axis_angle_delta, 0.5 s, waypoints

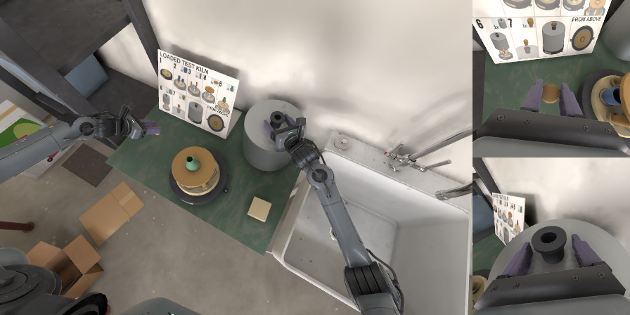R 680 20 232, 74 60 -32, 63 -78 0, 78. L 526 509 158, 60 -31 -74, -46 -89 0, 34. Base. Head 20 66. Camera 216 20 860, 38 14 -91, 34 -94 0

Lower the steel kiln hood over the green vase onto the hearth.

right position: -0.1 0.0 0.0; gripper: 2.9
left position: 0.0 0.0 0.0; gripper: 2.5
base: 0.0 0.0 0.0
head: -0.1 0.0
